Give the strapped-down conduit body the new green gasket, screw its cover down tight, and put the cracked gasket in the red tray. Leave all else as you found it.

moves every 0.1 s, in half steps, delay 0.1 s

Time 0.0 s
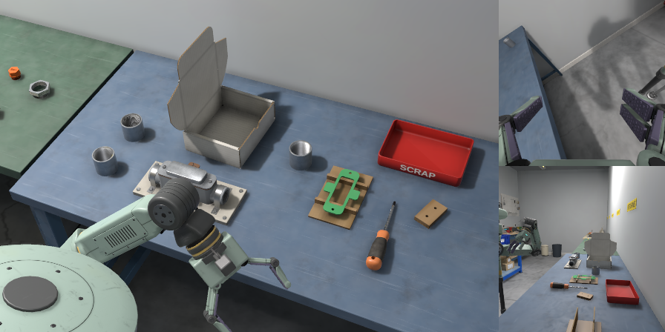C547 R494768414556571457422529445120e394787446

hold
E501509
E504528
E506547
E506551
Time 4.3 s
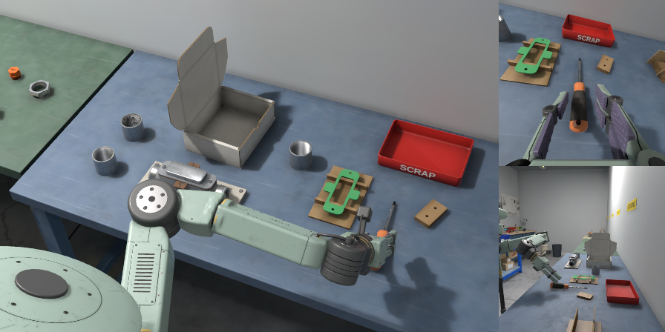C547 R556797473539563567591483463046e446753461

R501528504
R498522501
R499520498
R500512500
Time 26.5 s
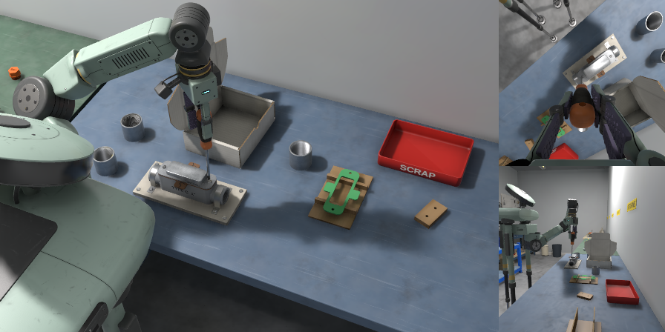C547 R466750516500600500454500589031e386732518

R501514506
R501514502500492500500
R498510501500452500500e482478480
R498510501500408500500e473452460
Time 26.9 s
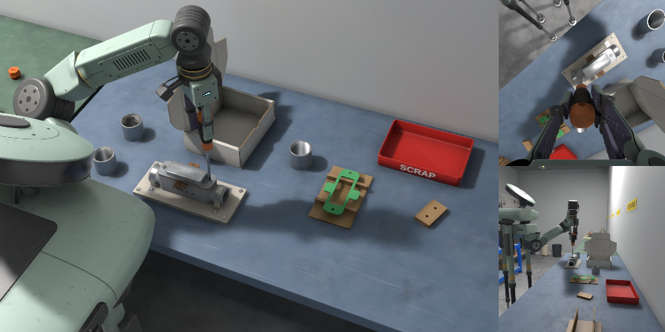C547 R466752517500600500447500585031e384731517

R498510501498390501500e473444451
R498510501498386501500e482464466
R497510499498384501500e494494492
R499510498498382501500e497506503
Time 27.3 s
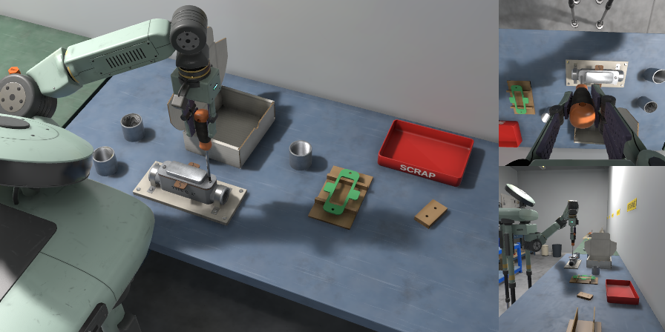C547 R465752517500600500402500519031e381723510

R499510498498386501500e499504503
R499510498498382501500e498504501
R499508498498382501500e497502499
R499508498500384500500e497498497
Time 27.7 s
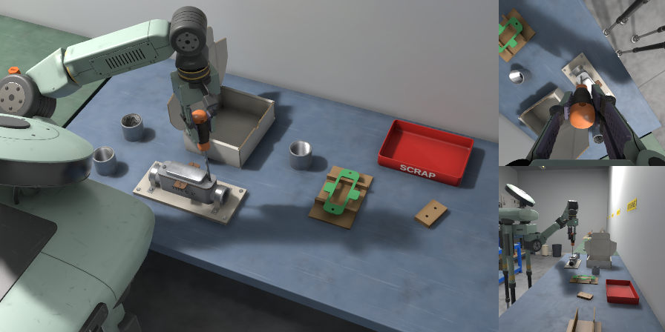C547 R465752517500600500423500437031e381723510

R501508497500386500500e500504504
R501508497498386501500e503506505
R502508499498386501500e502500499
R502508499498384501500e499498498
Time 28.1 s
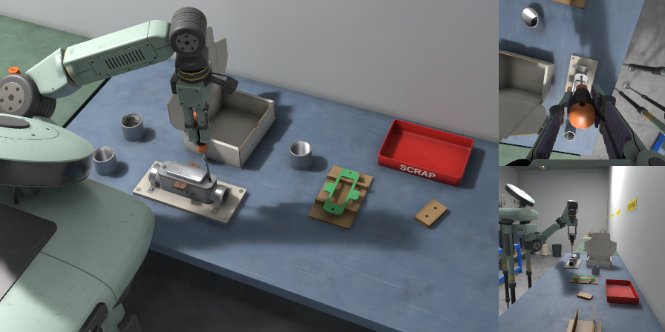C547 R465752516500600500498500400031e381723510

R504508498498382501500e500500500
R504508498498382501500e502504504
R504508498500384500500e503506505
R503508501500384500500e501506506
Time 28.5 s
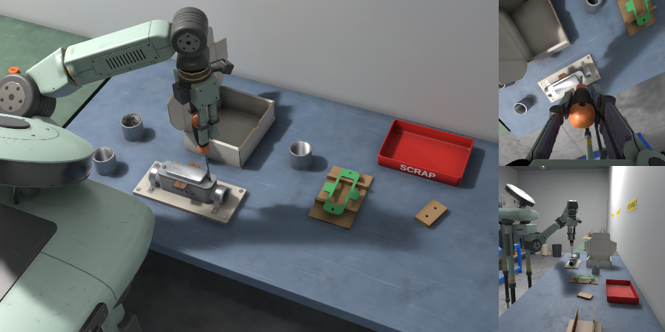C547 R466752516500600500568500427031e381723510

R503508501498384501500e502504504
R503508501498384501500e501504502
R501508502500384500500e498502501
R502508504500384500500e501508506
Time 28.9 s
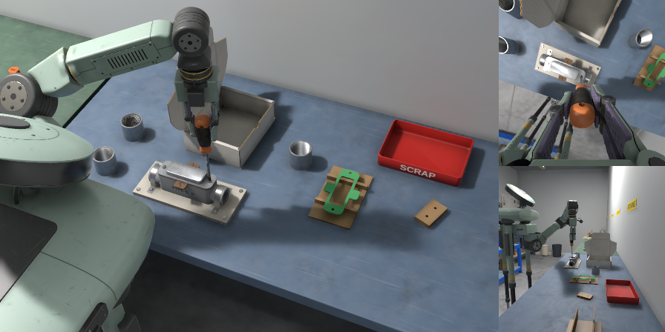C547 R466752516500600500600500505031e382723510

R502508504498386501500e497500499
R502508504498392501500e497496495
R501508502500430500500e497500497
R500508500500476500500
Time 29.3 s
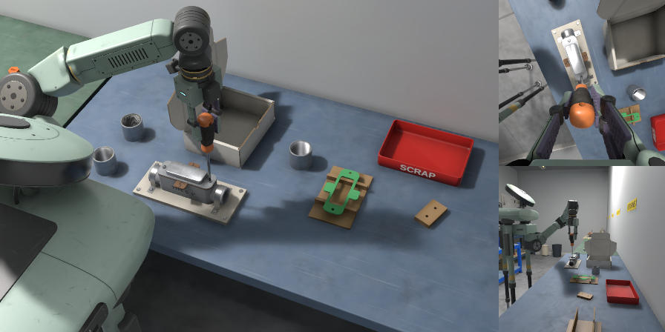C547 R467752517500600500557500582031e382722510

hold
hold
R500502500
R500496500500508500500
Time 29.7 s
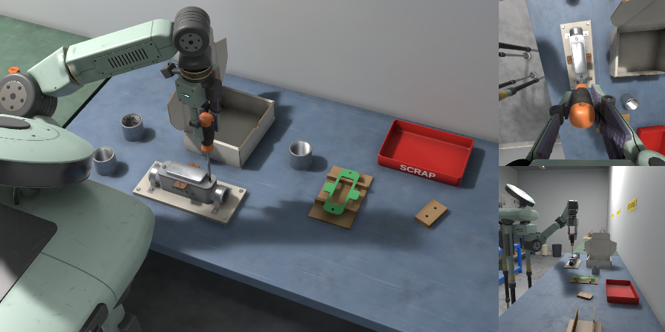C547 R467752517500600501554500584031e382722510

R500496500499548498500
R499496498499592498500
R499500498500610500500
R499500498501612502500e518534529
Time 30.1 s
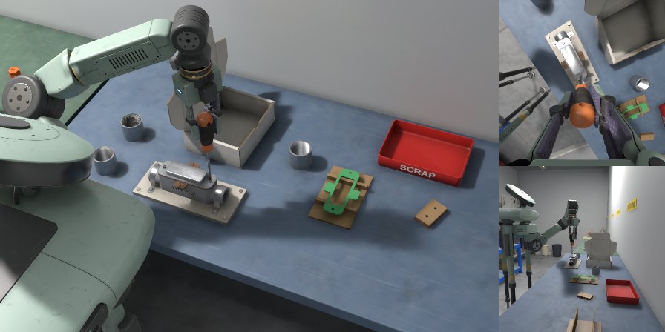C547 R466752516501600500591499542031e385730516

R499500498501614502500e508512512
R497500497500612500500e497500499
R497500499499614498500e496498495
R497500499499616498500e495494494
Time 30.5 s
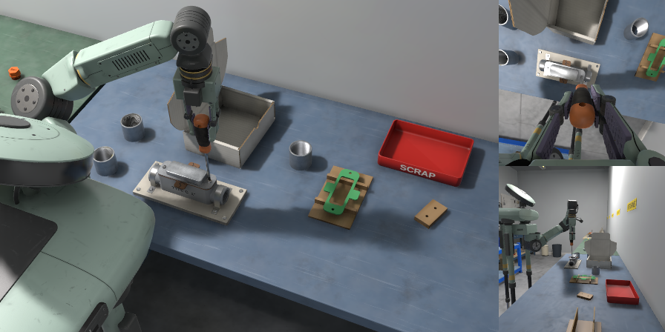C547 R466752516500600500591500458031e385732517

R497500499500614500500e495492494
R498500501500610500500e497496497
R498500501500612500500e498500501
R496500502500614500500e499504503
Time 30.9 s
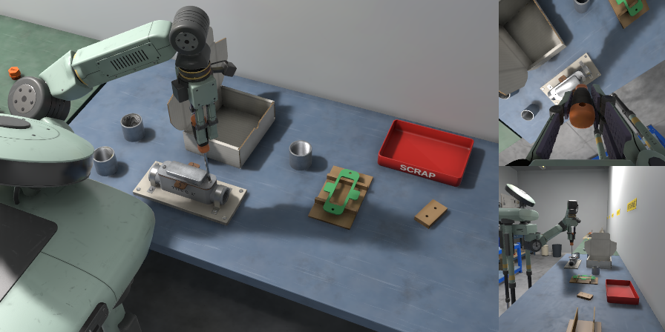C547 R466752516500600500537500407031e385731517

R498498501500614500500e501504502
R499498503500612500500e501504502
R499500503500616500500e500502500
R499500503500616500500e497500499
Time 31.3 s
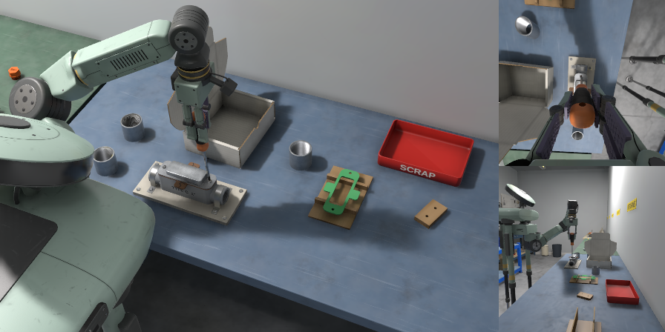C547 R465751517500600500453500412031e385732517

R502500504500612500500e499496498
R502500504500612500500e500498500
R501500502500614500500e500500500
R501500502500616500500e501502502
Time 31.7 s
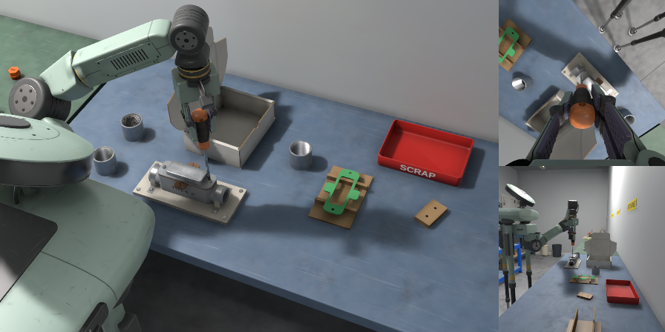C547 R465752517500600500403500477031e385732517

R503500501500616500500e503502503
R503500501500606500500e500500500
R503504501500566500500e499498498
R500508500500514500500
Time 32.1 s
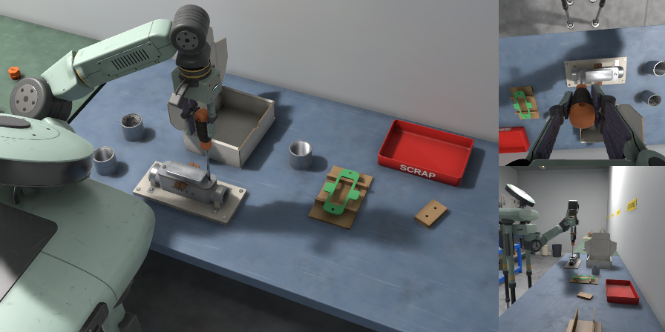C547 R466752517500600500416500554031e385732517

R497508499500456500500
R497506499500408500500e480468472
R497506499499388503500
R499506498499386503500e487466471
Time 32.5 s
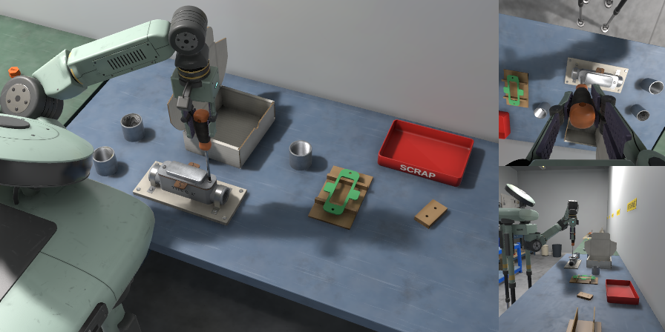C547 R465752517501600500401500516031e382728514

R499506498501384502500e492488488
R499506498498382501500e497498497
R499506498498382501500e497500497
R498506496500382500500e497498497
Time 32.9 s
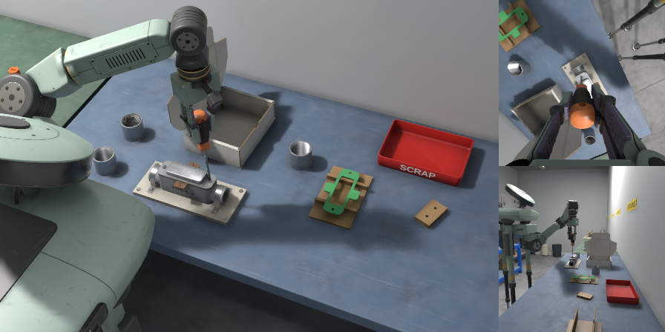C547 R465752517500600500424500435031e381723510

R500506496500384500500e500506504
R501506497498386501500e503506505
R504506498498384501500e503500501
R504506498498384501500e500498500
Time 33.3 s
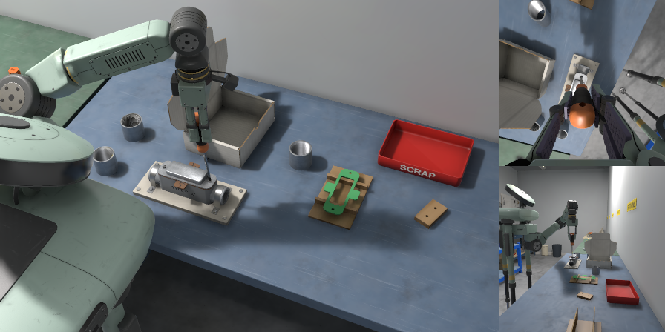C547 R465752516500600500500500400031e381723510

R502506499500384500500e500500500
R502506499500386500500e501504502
R502506499500384500500e503508505
R504506500500384500500e503506505
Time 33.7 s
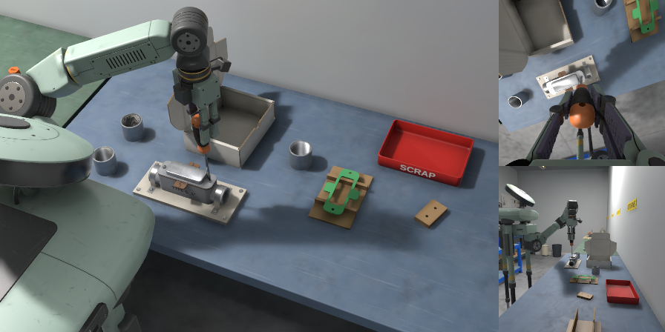C547 R466752516500600500576500435031e381723510

R503506501498384501500e502502504
R503506501500382500500e501502502
R503506501500384500500e500502500
R502506504500386500500e499498498
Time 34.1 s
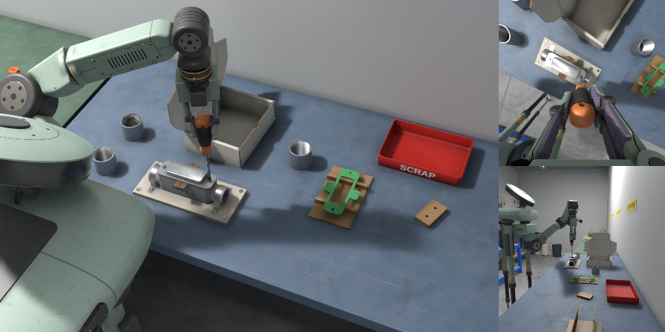C547 R466752516500600500599500516031e382723510

R502506504500384500500e495494494
R501506502500390500500e495488489
R501506502500432500500
hold
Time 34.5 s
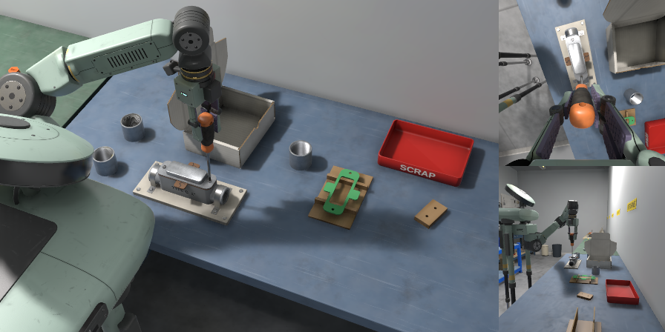C547 R467752517500600500557500582031e382721509

hold
hold
R500500500
R500496500500506500500
R499496498500546500500
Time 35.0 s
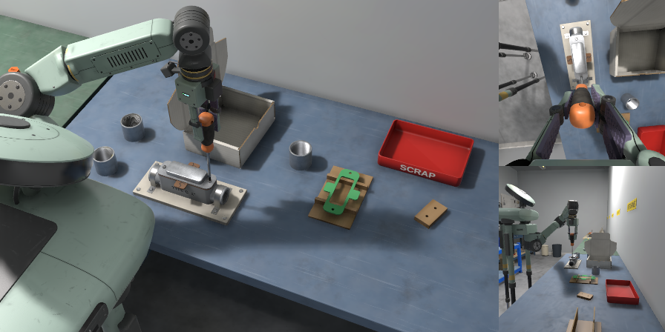C547 R467752517500600500554500584031e381720508

R499498498500590500500e517554547
R499500498500610500500
R499500498500612500500e517540532
R499500498500614500500e507512510
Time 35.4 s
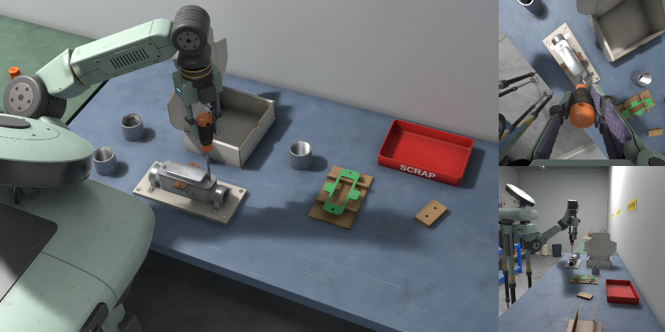C547 R466751517500600500591500542031e384729516

R498500496500612500500e499498498
R497500499500612500500e497500499
R497498499500614500500e498502501
R497500499500614500500e499504503
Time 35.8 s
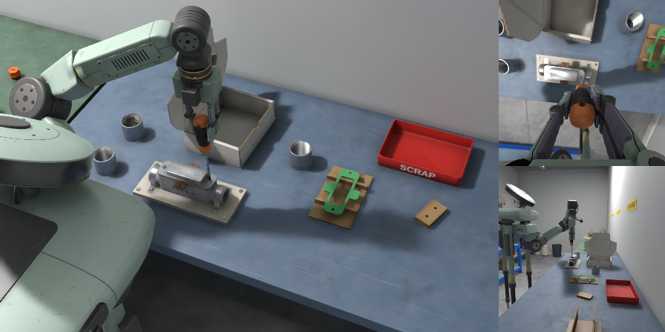C547 R466751516500600500586500449031e385731517

R498500501499614498500e498504501
R498500501499612498500e497502499
R496500502500612500500e497500499
R498500501500614500500e503510507
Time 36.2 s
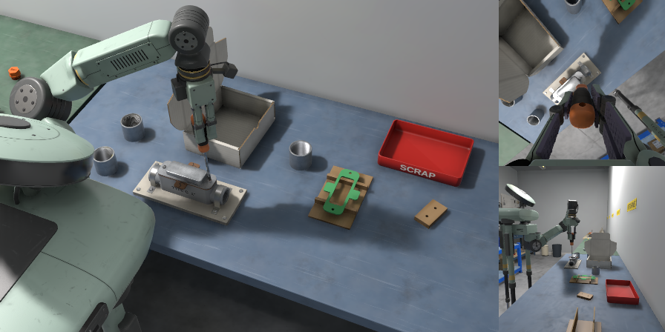C547 R465751516500600500527500404031e385732517

R499500503500614500500e506512508
R500500504500612500500e503504503
R499500503500612500500e500500500
R501500502500612500500e500500500
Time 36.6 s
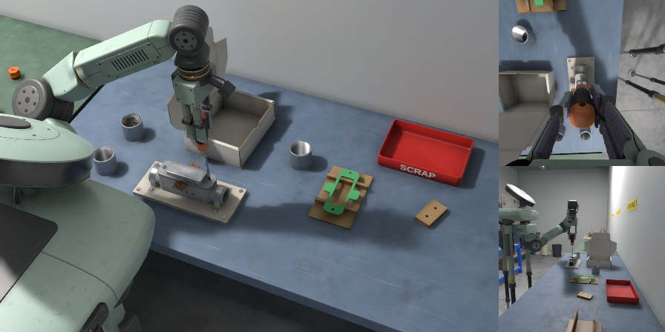C547 R465752517500600500443500418031e385733518

R501500502500614500500e500500500
R502498504500614500500e500500500
R501498502500614500500e500498500
R503500501500612500500e501500502
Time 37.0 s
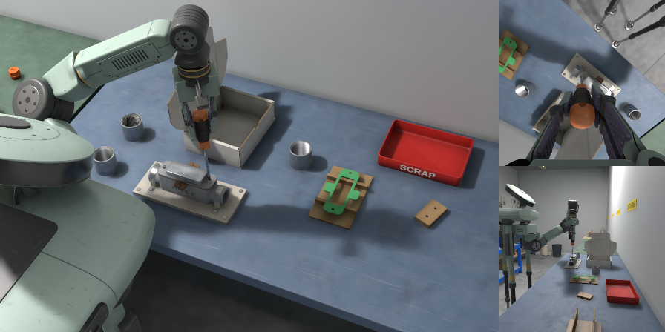C547 R465751517500600500401500489031e386733518

R503502501500604500500e500500500
R503506501500566500500e496496495
R500508500500514500500e488486488
R497506499500456500500e479466472
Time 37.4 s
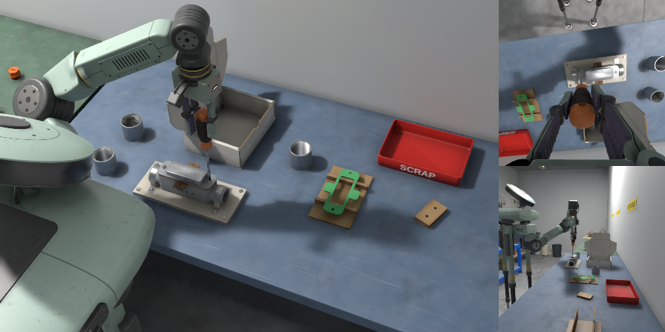C547 R466752518500600500418500557031e386733518

R497506499500408500500
R497506499501388502500e480454461
R499506498499384503500e489474476
R499506498498386501500e495490489
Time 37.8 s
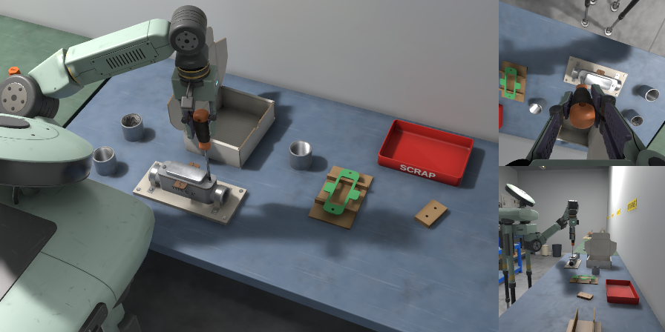C547 R465752517500600501400500505031e381724511

R499506498498382501500e496498495
R499506498500384500500e499504503
R501506497500386500500e501508506
R501506497498386501500e502504504
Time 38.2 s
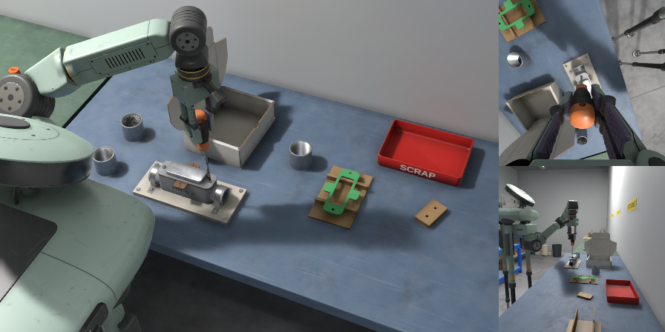C547 R465752517500600500432500427031e380723510

R501506497498382501500e501502502
R501506497500384500500e498502501
R501506497500384500500e498498496
R502506499498384501500e501502502
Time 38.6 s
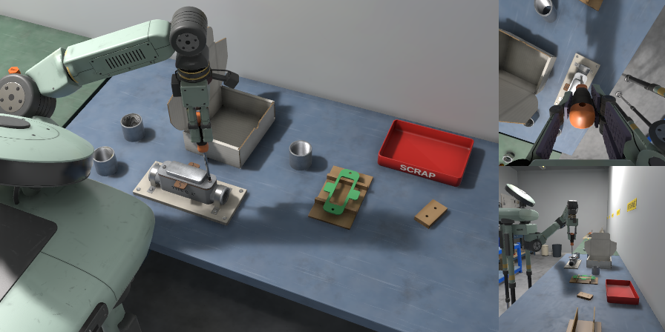C547 R465752516500600500510500401031e381723510

R504506500498386501500e503506507
R504506500498382501500e503504505
R503506501500382500500e501504502
R503506501500384500500e499504503
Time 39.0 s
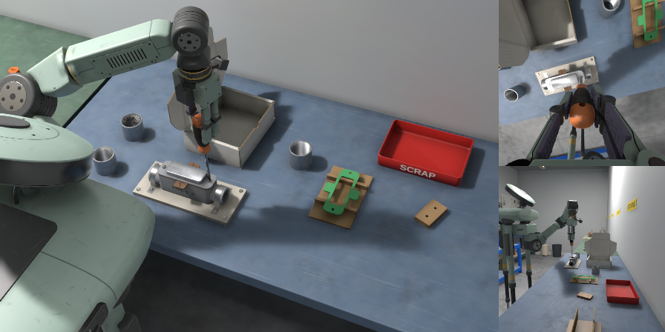C547 R466752516500600500583500444031e381723510

R503506501500382500500e499502503
R501506502500384500500e501508506
R501506502500382500500e501510506
R502506504500384500500e497496495
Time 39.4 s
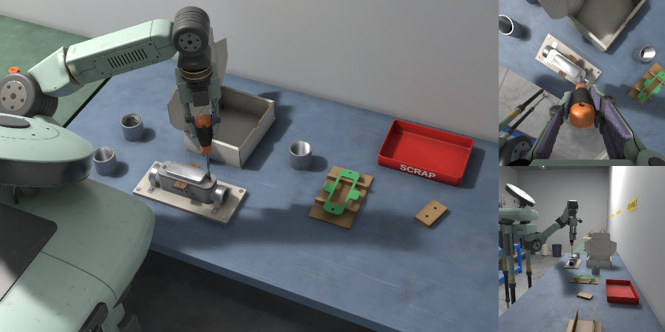C547 R466752516500600500596500526031e382723511

R502506504498392501500e497492493
R501506502500430500500e497498497
hold
R500506500500494500500
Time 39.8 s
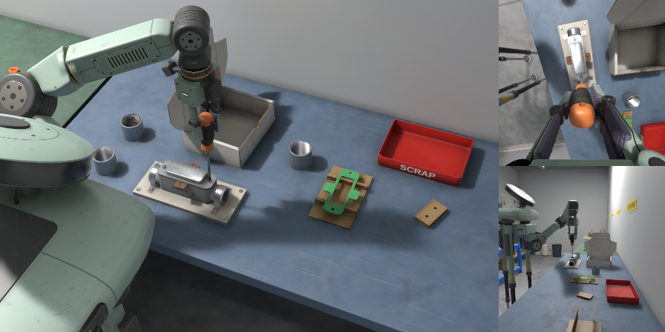C547 R467752517500600500556500583031e382722510

hold
hold
R501500502
R501496502500506500500
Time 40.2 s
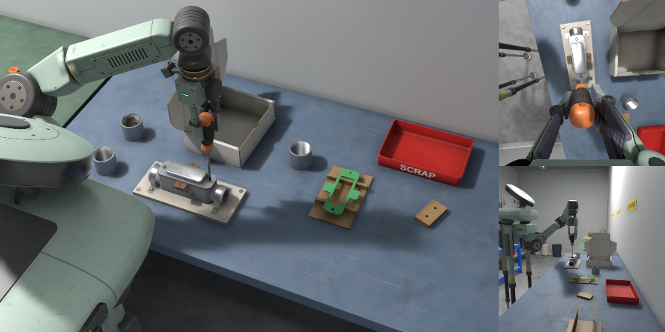C547 R467752517500600500554500584031e382722510

R500496500500546500500
R499496498500590500500
R498500496500610500500
R498500496500614500500e516540530
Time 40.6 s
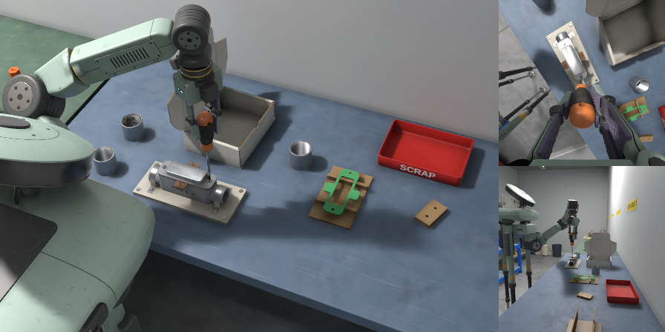C547 R466751517500600500585500552031e384727514

R499500498500616500500e505516511
R499500498500616500500e498500501
R497500499500614500500e503508505
R497500499500614500500e503512507
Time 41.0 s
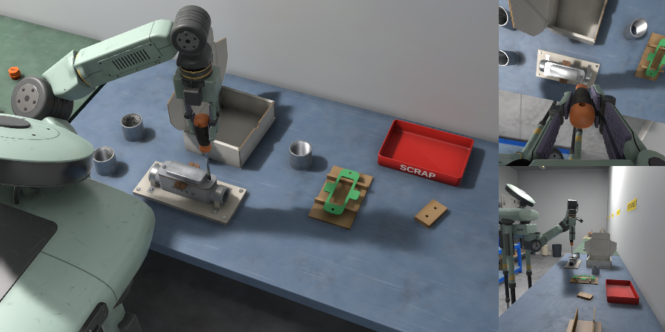C547 R466751516500600500595500468031e386732518

R498500501500614500500e502506504
R497498499500612500500e497500499
R496500500500614500500e495500498
R496500502500616500500e497500499
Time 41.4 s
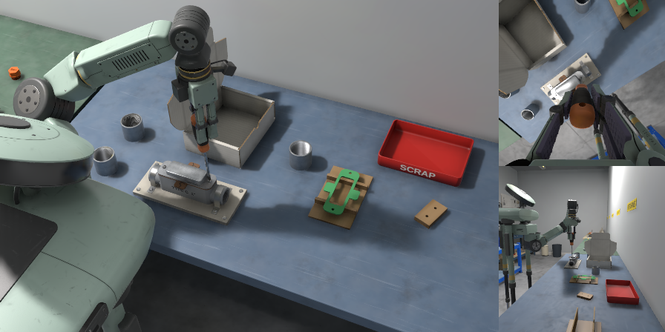C547 R465751516500600500537500407031e386733519

R499500503500614500500e497500499
R499500503500614500500e499498498
R499500503500612500500e499498498
R499498503500612500500e500500500
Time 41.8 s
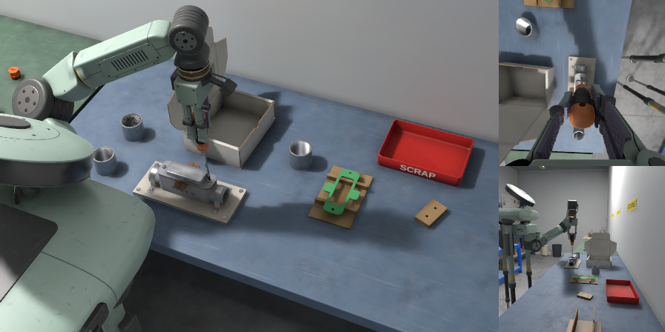C547 R465751517500600500444500417031e385733518

R502498504500614500500e500500500
R502500504500614500500e500498500
R501500502500614500500e500498500
R503500501500614500500e503500501
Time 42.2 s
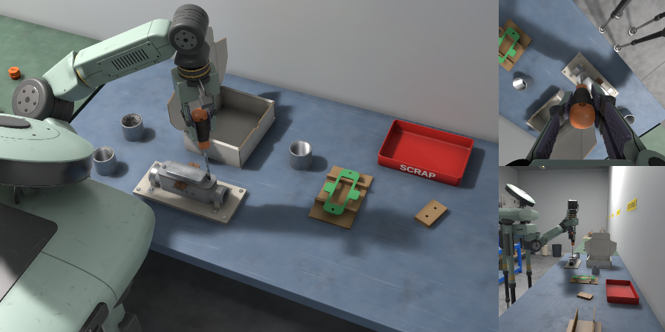C547 R465751517500600500402500478031e386733518

R503500501500614500500e503500501
R503500501500608500500e503500501
R500504500500566500500e500502500
R500510500500514500500
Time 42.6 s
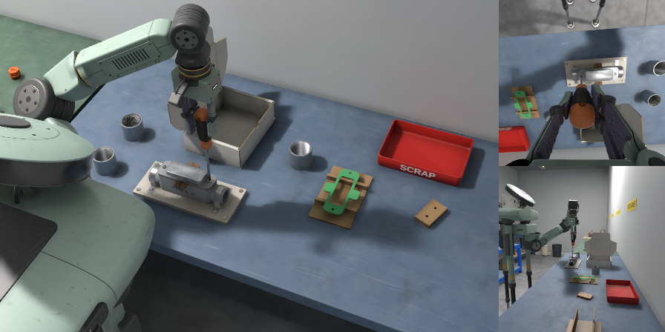C547 R466751517500600500416500554031e386733519

R498508501500456500500
R497506499499410503500e473450462
R497506499499390503500
R499506498501386502500e483460464
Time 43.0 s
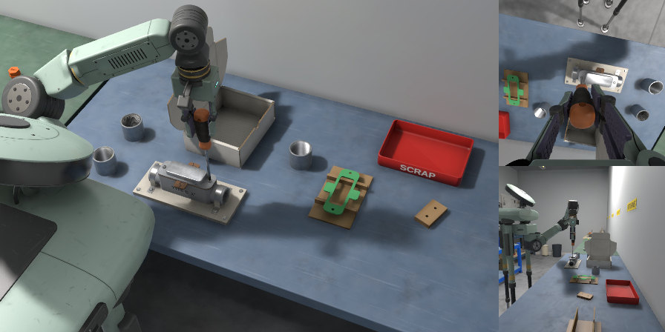C547 R465752517500600500401500516031e383728515

R499506498499384503500e493486485
R499506498498386501500e495494494
R498506496500384500500e496502500
R498506496500384500500e500506504
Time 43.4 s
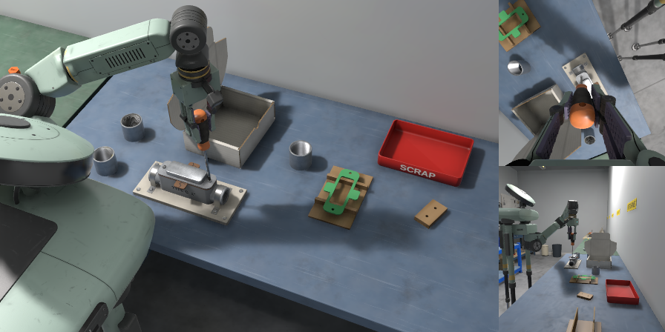C547 R465752517500600501432501427031e380723509

R501506497498386501500e502504504
R502506499498386501500e501502502
R501506497498384501500e501502502
R502506499498384501500e501502502
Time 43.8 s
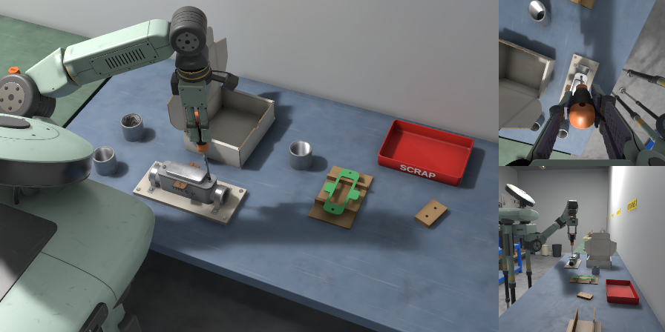C547 R465752516500600500500500400031e381723510

R504506498498384501500e503506505
R504506498500386500500e505506506
R504506498500382500500e501502502
R503506501500384500500e499498498
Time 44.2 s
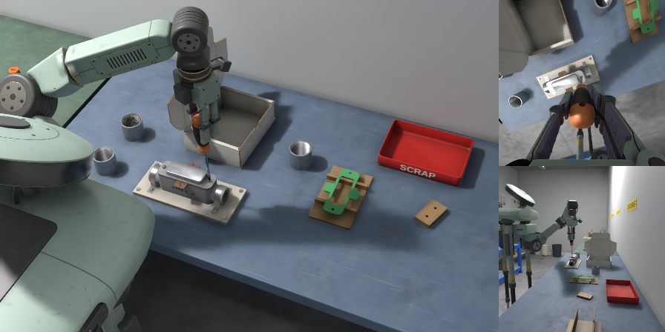C547 R466752516500600500576500435031e381723510

R503506501500386500500e499498498
R502506504500384500500e500506504
R502506504500384500500e501508506
R502506504500384500500e499504503
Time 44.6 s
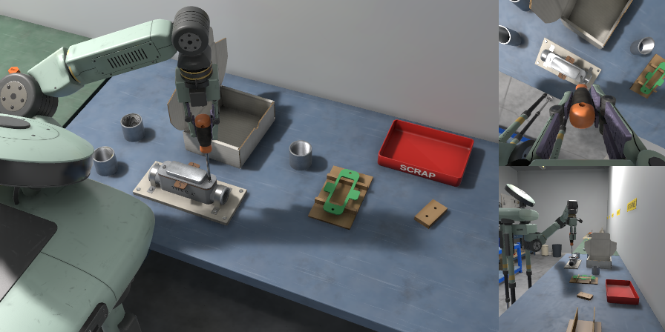C547 R466752516500600500599500516031e382723510

R501506502500386500500e500500500
R501506502500390500500e493484485
R501506502500432500500
R501506502500474500500
